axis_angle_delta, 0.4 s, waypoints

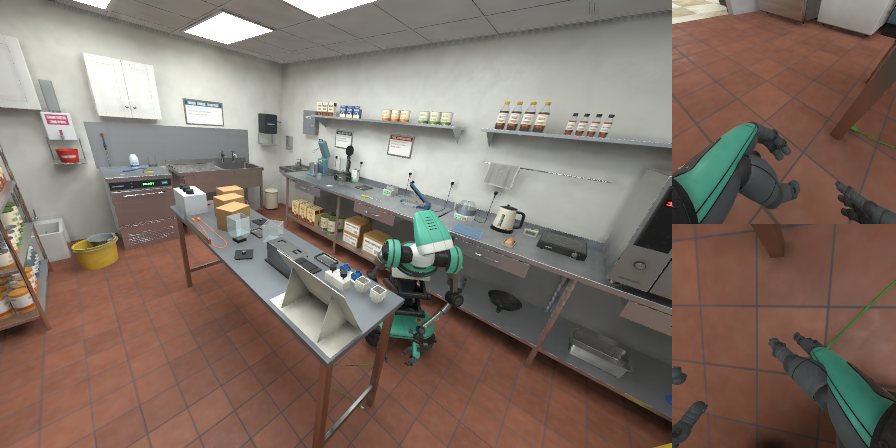R 341 -113 168, -4 89 -45, 30 -42 -86, 48, tips 69 88 87, 34 145 94, 5 157 97, -23 148 93, -49 123 84. L 426 -42 229, -2 -59 -81, -94 -27 22, 37, tips 15 -21 125, 23 -73 126, 7 -73 125, -10 -40 66, -22 -39 59. Base. Camera 1644 -588 1679, -92 -1 -38, -5 99 9

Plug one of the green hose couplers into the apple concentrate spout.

right position: -4.5 -0.8 -6.1; rotation: -0.82 -0.28 0.49 9.1; gripper: 4.9; thumb: 0.0 -0.1 0.0; index: 0.0 0.1 -0.1; ring: 0.1 0.0 0.0; little: 0.0 0.1 -0.2
left position: -0.1 0.0 0.0; thumb: 0.0 0.0 0.0; index: 0.0 0.0 0.0; middle: 0.0 0.0 0.0; ring: 0.0 0.0 -0.1; little: 0.0 0.0 0.0
base: 0.0 0.0 0.0
